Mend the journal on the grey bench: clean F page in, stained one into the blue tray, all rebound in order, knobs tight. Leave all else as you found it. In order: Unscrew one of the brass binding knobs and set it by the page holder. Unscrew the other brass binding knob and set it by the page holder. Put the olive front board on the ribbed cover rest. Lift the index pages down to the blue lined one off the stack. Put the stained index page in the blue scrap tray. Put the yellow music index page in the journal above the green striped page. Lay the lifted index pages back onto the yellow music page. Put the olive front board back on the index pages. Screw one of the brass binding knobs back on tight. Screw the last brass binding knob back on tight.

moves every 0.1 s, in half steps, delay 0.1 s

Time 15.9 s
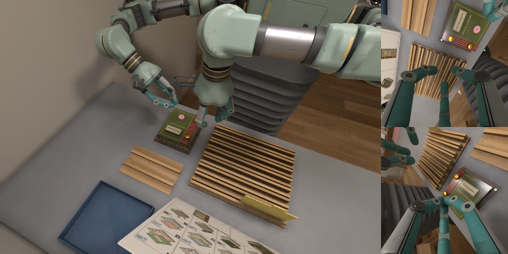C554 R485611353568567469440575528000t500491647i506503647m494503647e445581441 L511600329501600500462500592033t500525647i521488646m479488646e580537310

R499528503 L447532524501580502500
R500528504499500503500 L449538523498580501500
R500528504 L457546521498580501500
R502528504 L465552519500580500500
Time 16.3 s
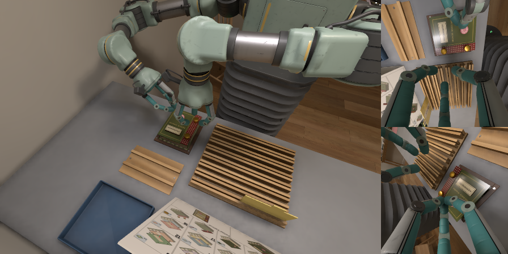C554 R484616353567567469439574528000t500491647i506503647m494503647e445583442 L501606333500600500510500600033t500525647i521488646m479488646e571540316

R502528504 L479560511501580502500
R501528502 L489564506501580502500
R501528502 L499568503501580502500
R501526502 L501564502500576500500e490546503
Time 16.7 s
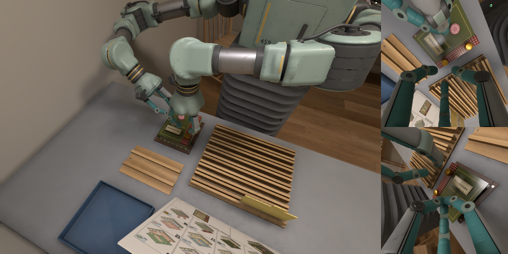C554 R484622354567567469439574528000t500491647i506503647m494503647e446584443 L497617335500600500556500583033t500525647i521488646m479488646e565546320

R502518504 L502544504500552500500e490538503
hold
L503500501
L504498500
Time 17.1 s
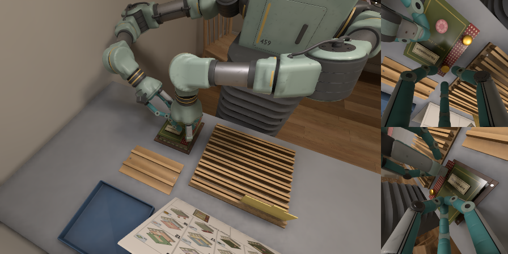C554 R483625354567567469439574528000t500491647i506503647m494503647e446586443 L497625335500600500577500564033t500525647i521488646m479488646e564552320

hold
Ri496497497
Rm504497497
R503504501 L503502501
R503518501 L503512501
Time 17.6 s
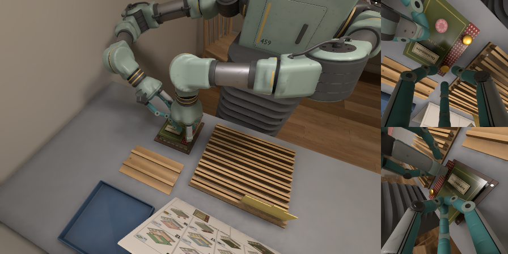C554 R483625354567567469439574528000t500492647i507503647m494503647e446585443 L497625335500600500577500564033t500525647i521488646m479488646e564552320

R503530501 L501520502498500501500
R503532501 L501522502
R503528501 L503518501
R503520501500498500500 L504514500
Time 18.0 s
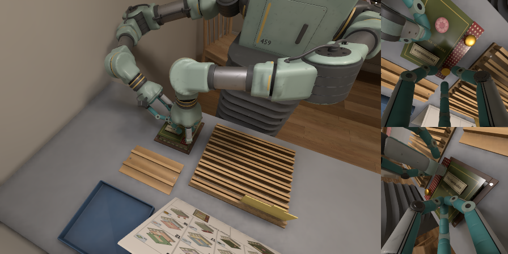C554 R483630354567567469439574528000t500492647i507503647m493503647e447587443 L496629335500600500577500564033t500525647i521488646m479488646e564554320

R503512501 Lt500497499i498501499m502501499
R503508501 L503502501t500490496i489506495m511506495
Lt500497499i496502499m504502499
Lt500491497i488507495m512507495
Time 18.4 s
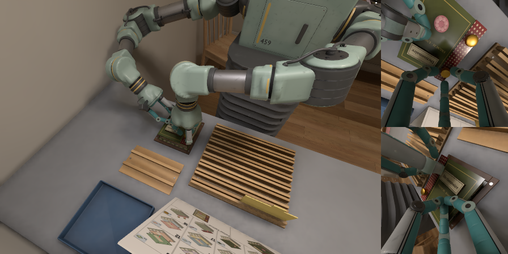C554 R483633354568567470439574527000t500492647i507503647m493503647e447589442 L497630335500600499577500564022t500519645i516491644m484491644e564555320

Lt500501501i501499501m499499501
Lt500504502i505497503m495497503
Lt500507503
hold
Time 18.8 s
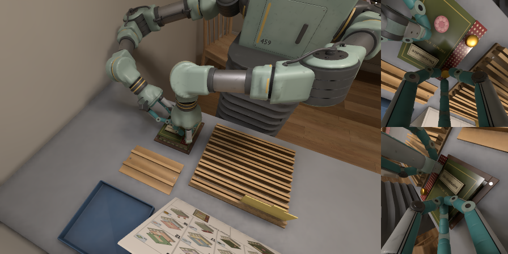C554 R483633354568567469439574527000t500491647i507502647m493502647e447589442 L496630335500600499577500564022t500520646i516491645m484491645e564556320

Lt500503501i503498501m497498501
Li502499500m498499500
Lt500501500
hold
L505500502
L505502502
L507504501
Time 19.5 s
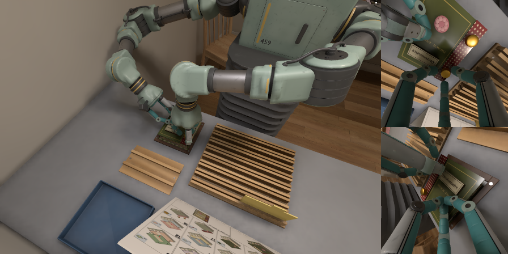C554 R483633354568567470439574527000t500491647i507502647m493502647e447589442 L496631335500600499577500564031t500524647i520488647m480488647e564556320

Ri496498497 L504502500
hold
hold
Rt500503498
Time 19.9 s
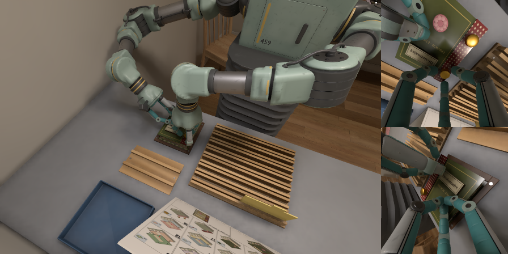C554 R483633354568567470439574527000t500492647i507503646m494502647e447589442 L497631335500600499577500564031t500524647i520488646m480488647e564556319

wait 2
L504502503
L504504503t500494500i496502500m504502500
hold
Lt500494500m504502500
L503498501503500501500t500494499i496502500m504503500
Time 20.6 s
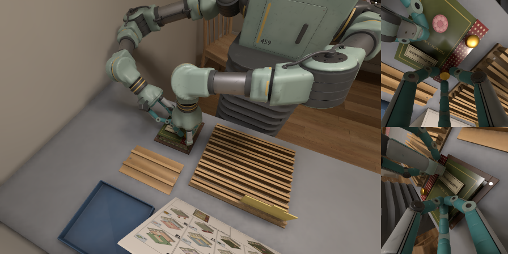C554 R483633354568567470439574527000t500491646i507503646m494502647e447589442 L497632335500600499577500564023t500519647i517490646m482490647e564557319

Ri495498498 Lt500494499i496502500m504503500
Lt500499499i496502500m504503500
Li498501500m501500500
Rm504498497 Lt500494497i495503497m506503497
Lt500489496i491506495m510505495
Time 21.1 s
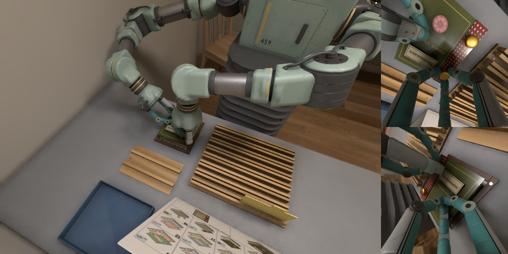C554 R483633354568567470439574527000t500491646i507503647m494502647e447589442 L497632335500600501577500564018t500518647i515491647m485492647e564557319

Lt500486494i487508492m514508492
Rm504498498 L503498501498488501500
L503498501498466501500
L503498501500458500500t500488495
L503498501500470500500
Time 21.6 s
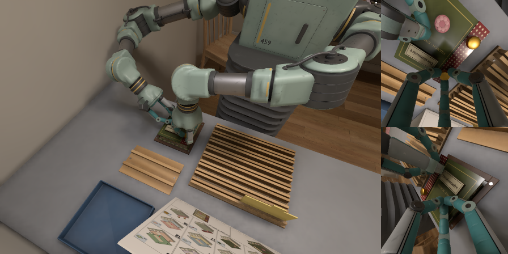C554 R483633354568567469439574527000t500491646i506503647m493503646e447589442 L497632335500600500572500569015t500516646i513492646m486492646e564557319

hold
Li487505493m510510493
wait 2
Lt500481489i477511485m519517485
L501500502500496500500t500471481i466517472m531523472
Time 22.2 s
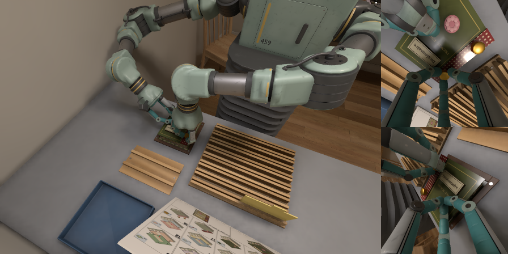C554 R483633354568567469439574527000t500491646i506503647m493503646e447589442 L497632335500600500563500578015t500516647i514493646m488491646e564557319

L501500502500480500500t500467477i463519467m534525467
L503500501500462500500
L503500501500448500500t500468478
Rm505498498 L501498502500444500500i462517467m531527468
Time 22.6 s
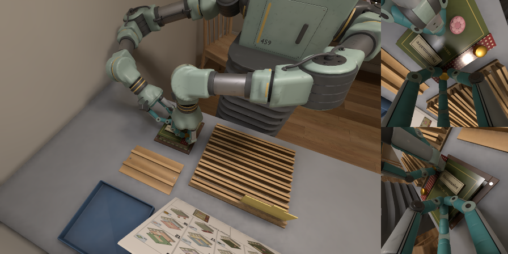C554 R483633354568567470439574527000t500491646i506503647m493503647e447589442 L497633335500600500552500586013t500515646i514495645m490490645e564558319

L501498502500444500500
L501498502499444503500i460515467m528529469
L500498500499442503500
Ri495497497 L500498500498446501500i460514466m528530468
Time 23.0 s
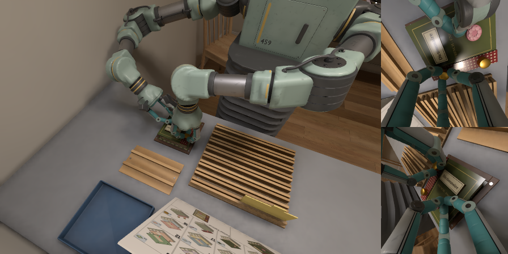C554 R483633354568567470439574527000t500491646i507503647m494503647e447589442 L497632335500600500521500598013t500515646i515496645m491489645e564558319

L501500502500462500500
L501500502500480500500
Lt501468478i464519468m533526467
R503498501 Lt501469478i469522470m536523466
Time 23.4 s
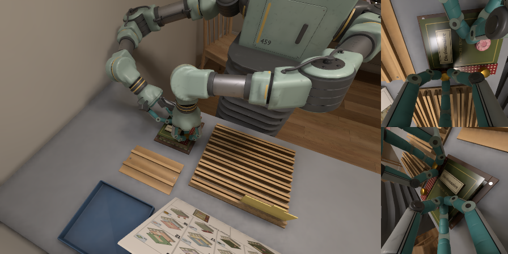C554 R483633354568567469439574527000t500491646i507502647m494502647e447589442 L497633335500600500500500600014t500514646i509490644m484495646e564559319

Li475525474m539520466
Li482529477m542513466
Lt500481489i494522490m522501487
Lt500498499i503502501m502498500
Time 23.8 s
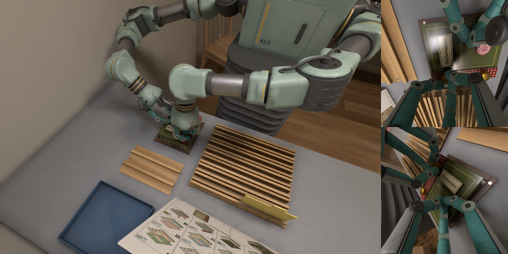C554 R483633354568567469439574527000t500491646i507502646m493501647e447589442 L495633336499600500500500600014t500509643i489484636m490513637e564559320

Lt500504502i508498504m495497503
Lt500505501i509498504m494496503
Lt500504500i509498503m494495502
L507500496t500501499
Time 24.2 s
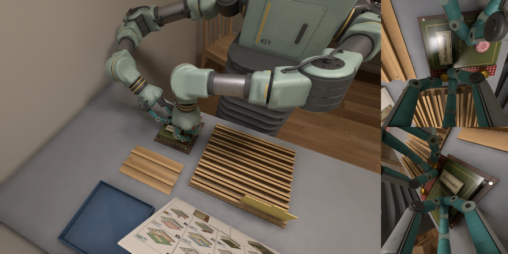C554 R483633354568567469439574527000t500491646i507502646m494502647e447589442 L496632336500600501499499600018t500515645i495483639m486512640e564559319

Lm497497501
Lt500499499m498498501
L504496498
L504488500
L504480500t500505500i509499502m496493502
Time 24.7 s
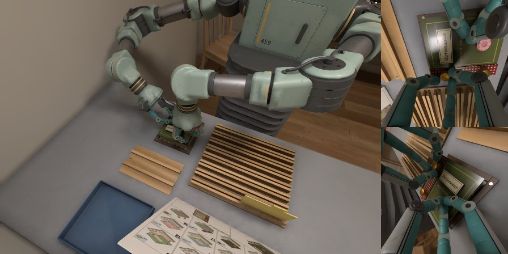C554 R483633354568567470439574527000t500491646i507502646m494502647e447589442 L497633335500600500499500600021t500517645i501482641m482508641e564559319

L503474501t500507500i514502504m496487504
L503472501500510500500t500509501i516503505m495487504
L504480503500540500500t500505502i513503504m498488504
L504490503500570500500i509503502m499491502e497496504
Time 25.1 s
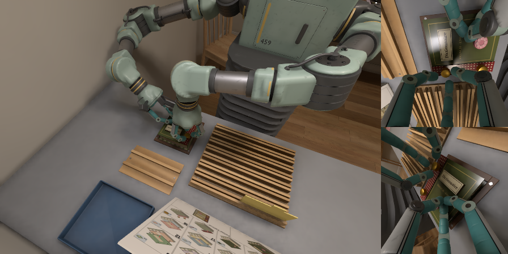C554 R483633354568567470439574527000t500491646i507502646m494502647e447589442 L497629335500600500500500600028t500524645i513484644m478497644e565557319

L504496503500590500500m500493501e496500505
L503498501500596500500t500499500i503502501
Rm504499497 L503498501500596500500
L503498501500588500500
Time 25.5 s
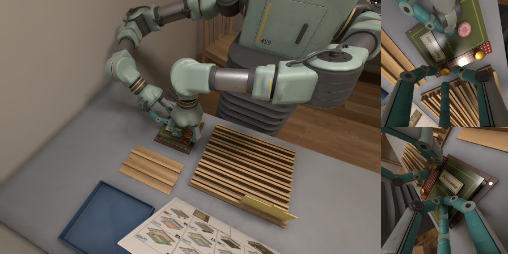C554 R483633354568567469439574527000t500491646i507502646m494502647e447589442 L497628335500600500539500592035t500526647i521486646m478489646e565555319

Ri496498498 L503496501501558502500
Rm504499498
hold
hold
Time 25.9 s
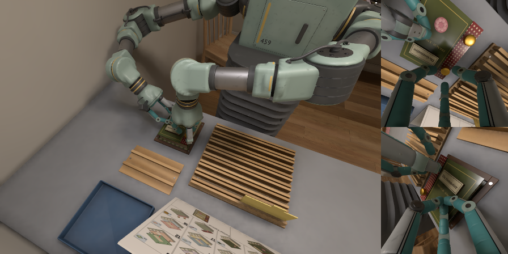C554 R483633354568567469439574527000t500491646i506502646m493502646e447589442 L497628335500600500577500564035t500526647i522487647m477488646e565554319

L504506503t500496500i497502500m503501500
L505514504497498499500t500497499i496503498m504501499
L504518503t500497500i498502500m502501500
L502514504t500497499i496502498m503502499
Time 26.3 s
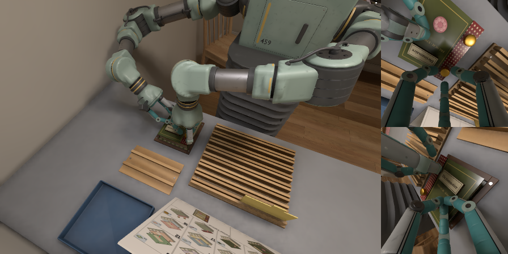C554 R483633354568567470439574527000t500491646i506502646m493503646e447589442 L497630335500600500577500564029t500523646i519489646m480488646e565555319

Lt500493498i492504497m508504497
Lt500499500i498501500m502501500
Rm505498498 Lt500502501i502499501m499499501
Li505497502m496498502
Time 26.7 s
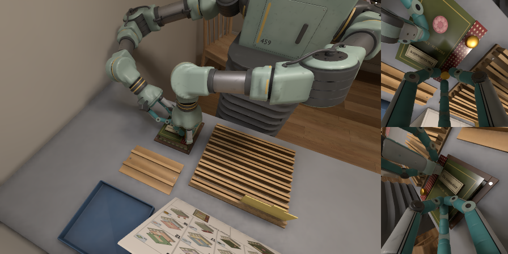C554 R483633354568567470439574527000t500491646i506502646m493503646e447589442 L497631335500600499577500564021t500519645i515491645m484491645e564556320

hold
L504498500
L504502500
L503504501t500496500i497502500m503502500
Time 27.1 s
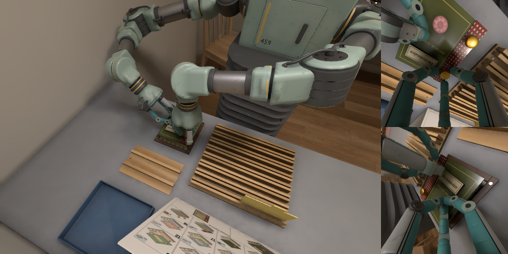C554 R483633354568567470439574527000t500491646i507502647m494502646e447589442 L497631335500600499577500564028t500522647i519489646m481489646e564556320

L503504501t500495500m504502500
Lt500495500
Lt500495500i497502500m504502500
Lt500501500i497502500m504502500
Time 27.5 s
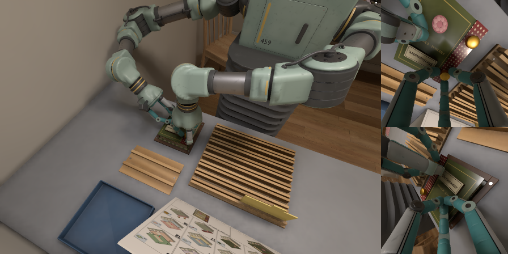C554 R483633354568567469439574527000t500491646i507502647m494502646e447589442 L497632335500600500577500564021t500518647i516491646m484491646e564556320

Lt500501500i497502501m502501500
Li496502501m499500500
Lt500494498i496502498m504503498
Lt500489496i492505495m510505495
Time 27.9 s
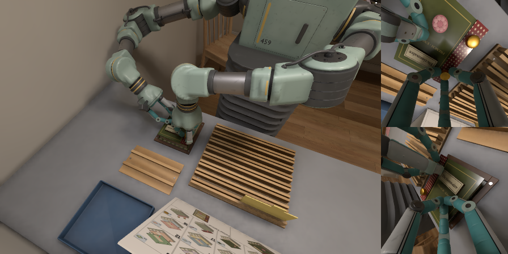C554 R483633354568567470439574527000t500491646i507502647m494502646e447589442 L497632335500600500577500564019t500519647i514492647m485491647e564556320

Lt500486494i488507491m515508492
L503498501500496500500t500489495i490507493m513507493
Ri495498498 L503498501501478502500t500491496i491506494m511507494
L503498501501458502500
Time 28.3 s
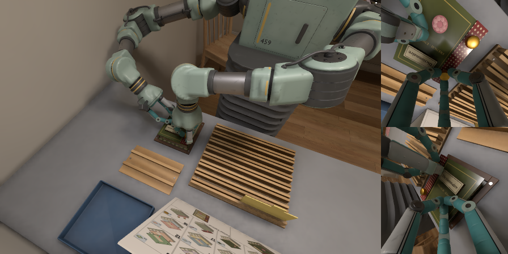C554 R483633354568567469439574527000t500491646i507502647m494502646e447589442 L497632335500600500576500565016t500516646i513492646m486491646e564557320

L503498501501462502500t500491496i490507494m511508494
L503498501500478500500t500490496i488506494m511509494
Lt500492497i490505495m508508495
Lt500493497i491504496m507507496
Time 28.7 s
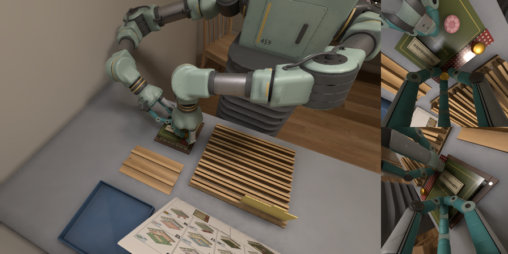C554 R483633354568567470439574527000t500491646i506502647m494502646e447589442 L497632335500600500562500578015t500516646i514493646m487491646e564557319

Lt500492497i490505495m507508496
Lt500490495i488506493m510510493
L503500501t500483491i479511486m519514487
L503502501498496501500t500478487i474514481m525517481
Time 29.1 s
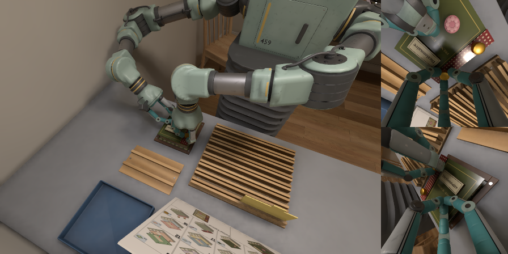C554 R483633354568567469439574527000t500491646i506502647m494502646e447589442 L497632335500600500562500578016t500516646i514493646m487491646e564557319

L503500501498480501500t500478488m524517482
L503500501498462501500t500476486i472516478m527519478
L503500501501448502500t500474484i469518475m529521475
L503500501501444502500t500473483i468518473m530522473
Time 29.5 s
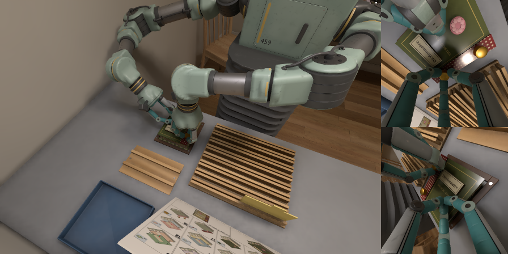C554 R483633354568567469439574527000t500491646i506502647m494502646e447589442 L497633335500600500551500586014t500515646i513493645m488491646e564557319

L503500501500442500500
L503500501498446501500
L501500502498462501500
hold
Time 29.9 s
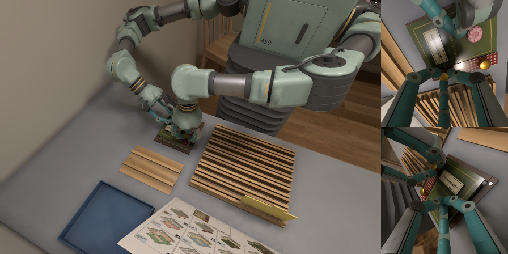C554 R483633354568567470439574527000t500491646i506502647m494502646e447589442 L497633335500600500523500597014t500515645i513493645m488491646e564558319

L503500501500494500500
hold
hold
Lt500475484i469517475m529520475
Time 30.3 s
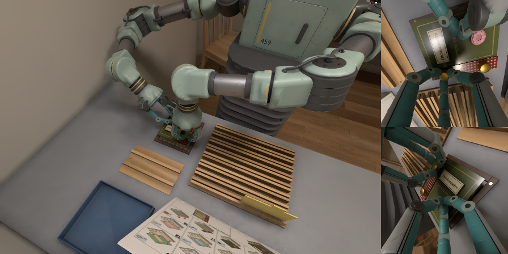C554 R483633354568567470439574527000t500491646i506502647m493502646e447589442 L497633335500600500515500599014t500515645i513492645m488491646e564559319

Lt500487493i484509490m515512490
Lt500501500i500500501m500500501
Lt500502500i501499500m499499500
Lt500503500i502499500m498499500
L503500501i502499499m498499499
hold
Lt500502500
hold
L503496501500526500500t500503500i501499500m499500500
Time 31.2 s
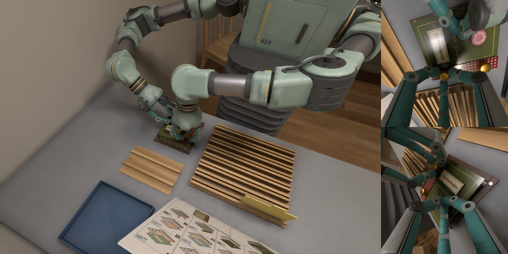C554 R483633354568567470439574527000t500491646i506502647m493502646e447589442 L497633335500600500515500599020t500518645i516491645m485489646e564559319

L503492501500564500500t500503501e496496505
L503490501500600500500e497496504
L503490501500614500500i501499501m498500501e494494506
L503494501500594500500t500501501i502499501e497490506
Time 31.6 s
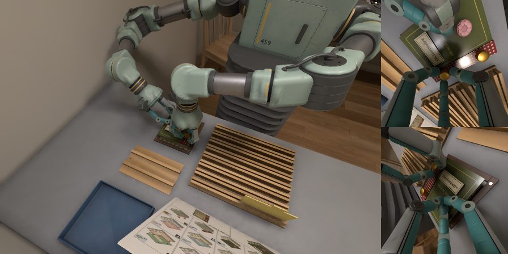C554 R483633354568567470439574527000t500491646i506502647m493502646e447589442 L497632335500600500552500585023t500521646i517490645m484489646e564558319

Ri496498497e500500496 L503498501500556500500t500501501i502499502
L503502501t500497501i498501501m503503501
L503498501t500496500
Lt500495500i496503500m504503500
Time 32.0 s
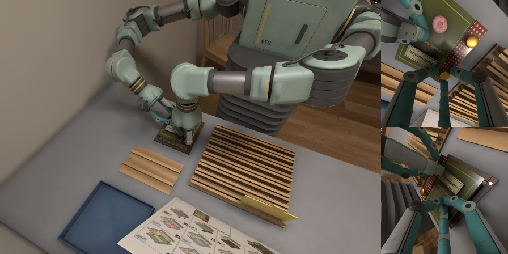C554 R483633354568567470439574527000t500491646i507502646m494502646e447589442 L497632335500600500577500564025t500521647i518490647m483490647e564556320

Lt500495500i496503500m505503500
Lt500500499i496503500m501501499
Lt500498499i498501499m503502498
Lt500494497i493503496m508505495
Lt500490496i489506493m512507493
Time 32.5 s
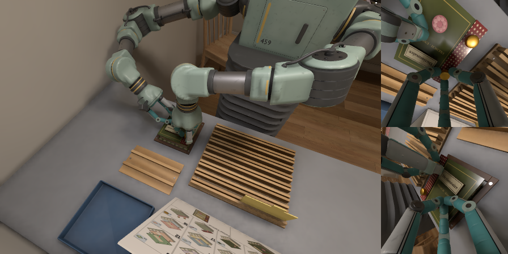C554 R483633354568567470439574527000t500491646i507502646m494502646e447588442 L497632335500600500577500564018t500518647i514492647m486492647e564556320

L503496501498470501500i491505495m511507495
L503496501498424501500t500492497e500516500
L503496501498384501500
L503496501501366502500
L503496501501362502500t500491496i491505495m510508494
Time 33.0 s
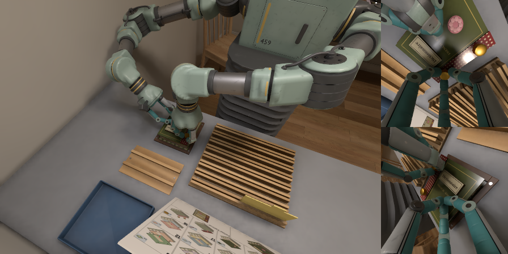C554 R483633354568567470439574527000t500491646i507502646m494502646e447589442 L497632335500600499550500587016t500517647i514493646m487491647e564558319

L503496501501360502500i489506494m511509493
L504496503498360501500t500489495i488506493m513510492
Re500500496 L504496503500360500500i487507493e500526500
L502496504498362501500
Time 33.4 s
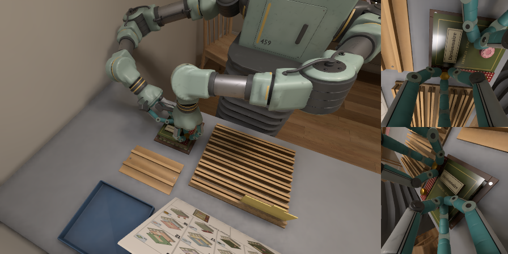C554 R483633354568567470439574527000t500491646i507502646m494502646e447589442 L497632335500600500468500595016t500517647i514493646m487492647e565560319

L503496501501362502500
L503496501498362501500
L503496501501360502500
L503496501500360500500
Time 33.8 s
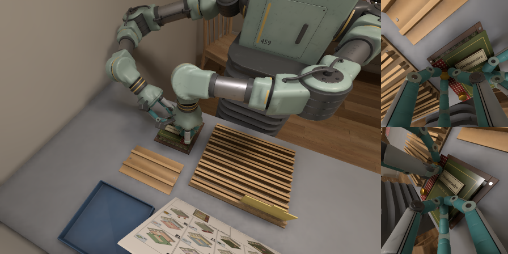C554 R483633354568567470439574527000t500491646i507502646m494502646e447588442 L497632335500600500408500539015t500516646i514493646m487492647e565564318

L503496501500360500500e500532504
L502496499498362501500
L503498501498360501500
Ri495498498 L503498501498360501500
